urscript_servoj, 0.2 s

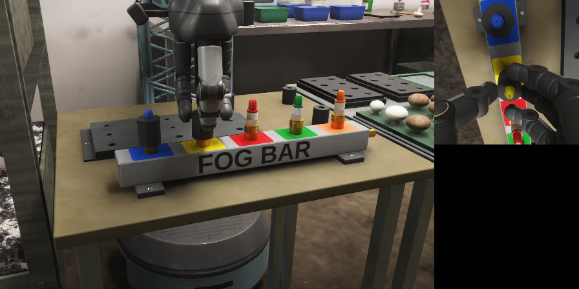R joints -5 54 -27 81 28 51 158, 830 -158 106, 0 0 -100, -99 14 0, 25, tips 0 -22 175, 30 8 174, 0 27 179, -30 8 174. Torso joints 603. Camera 1383 -300 293, -89 25 -39, 27 96 0
servoj([-0.0842, 0.9478, -0.4700, 1.4178, 0.4927, 0.8916, 2.7535])
rq_move(213)
set_thumb([0.000, -0.022, 0.175])
set_index([0.030, 0.008, 0.174])
set_middle([0.000, 0.027, 0.179])
set_ring([-0.030, 0.008, 0.174])
set_torso([0.603])

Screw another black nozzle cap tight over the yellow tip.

servoj([-0.1363, 0.9730, -0.5677, 1.4197, 0.5809, 0.9251, 2.9330])
rq_move(211)
set_thumb([0.000, -0.023, 0.175])
set_index([0.030, 0.009, 0.173])
set_middle([0.000, 0.028, 0.179])
set_ring([-0.030, 0.009, 0.173])
set_torso([0.601])
